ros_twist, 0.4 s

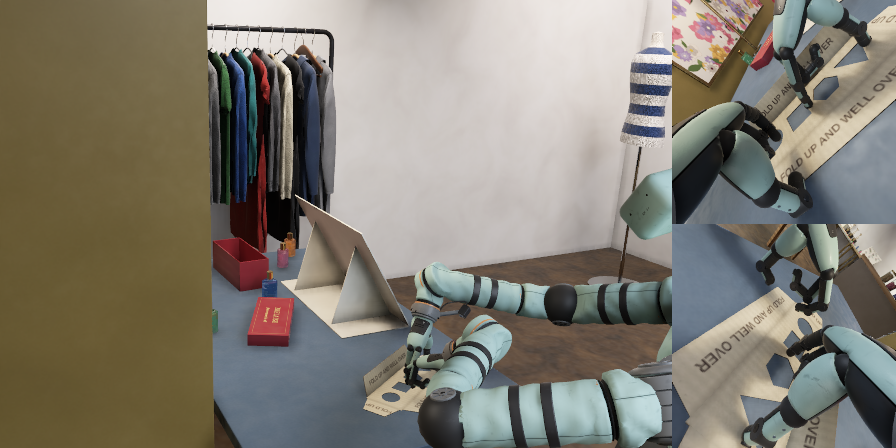R 628 -43 9, 1 -1 -100, -7 100 -1, 61, tips 12 -11 102, 13 88 104, 5 37 63. L 563 51 17, 14 1 -99, -99 -4 -14, 26, tips 13 -13 91, 13 -66 91, 5 -37 63. Base. Camera 39 1166 707, 54 -80 -27, -82 -57 3

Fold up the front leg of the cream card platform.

right_twist: {linear: {x: 0.000, y: 0.000, z: 0.000}, angular: {x: 0.00, y: 0.00, z: 0.00}}
right_gripper: {position: 0.046}
right_thumb: {thumb_x: 0.000, thumb_y: 0.000, thumb_z: 0.000}
right_index: {index_x: 0.000, index_y: 0.000, index_z: 0.000}
right_middle: {middle_x: 0.000, middle_y: 0.000, middle_z: 0.000}
left_twist: {linear: {x: 0.000, y: 0.000, z: -0.036}, angular: {x: 0.00, y: 0.00, z: 0.00}}
left_gripper: {position: 0.025}
left_thumb: {thumb_x: 0.000, thumb_y: 0.000, thumb_z: 0.000}
left_index: {index_x: 0.000, index_y: 0.000, index_z: 0.000}
left_middle: {middle_x: 0.000, middle_y: 0.000, middle_z: 0.000}
cmd_vel: {linear: {x: 0.000, y: 0.000}, angular: {z: 0.000}}
